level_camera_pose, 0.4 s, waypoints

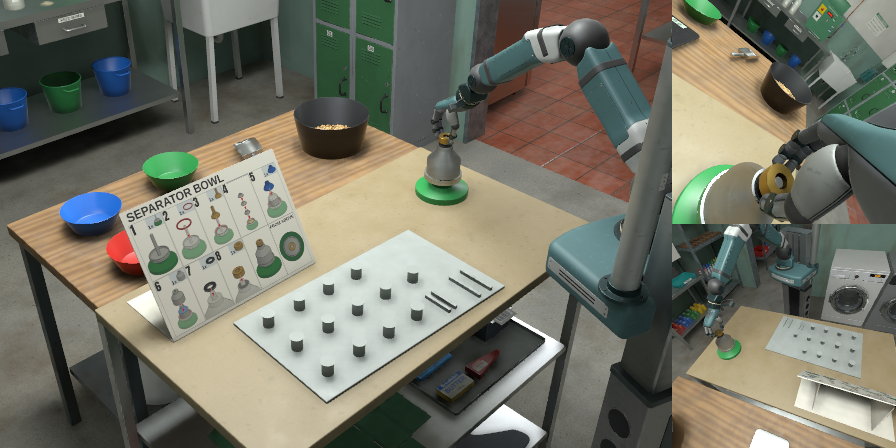R 295 980 1905, 0 100 0, -49 0 87, 32, tips 14 23 124, 24 69 125, 7 72 126. Base. Camera 1158, 0 55 83, 100 0 0
R574745726500600500451500587032t500500500i500500500m500500500 B500500500

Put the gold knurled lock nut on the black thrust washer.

R574745726500600500451500587055t501488500i500512500m500512499
